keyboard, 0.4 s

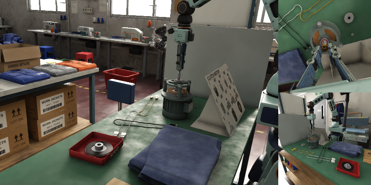R 223 242 1238, 0 100 0, 52 0 85, 21. Base. Camera 520, 1 31 95, 100 -5 0

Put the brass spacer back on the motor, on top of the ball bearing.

> a1 f9 x21
